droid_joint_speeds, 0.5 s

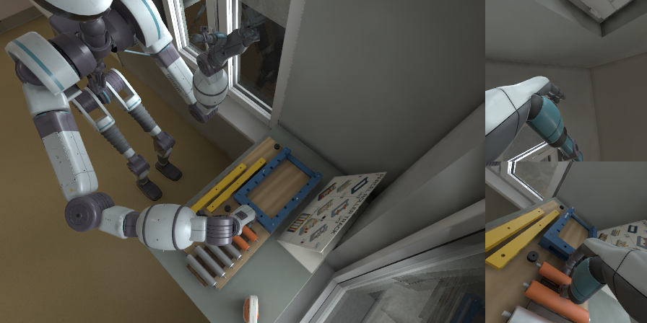R joints 84 28 -51 74 81 -74 -54, 843 -93 843, 8 -4 -100, 11 99 -3, 22, tips 21 37 153, 30 79 154, 6 80 154. L joints 55 5 -5 139 11 -24 114, 584 126 1449, 18 -66 73, -78 -55 -30, 119, tips 21 14 152, 30 -130 154, 6 -130 154. Torso joints 433. Base. Camera 1028 -362 1937, -29 39 -87, 78 62 2

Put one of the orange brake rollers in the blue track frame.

[0.05, 0.02, -0.02, 0.04, 0.04, -0.03, 0.05, 0.94, 0.000, 0.000, 0.000, 0.000, 0.000, 0.000, 0.000, 0.000, 0.000, -0.01, 0.00, 0.00, 0.00, 0.00, 0.00, 0.00, 0.00, 0.000, 0.000, 0.000, 0.000, 0.000, 0.000, 0.000, 0.000, 0.000, 0.002, 0.000, 0.000, 0.000]
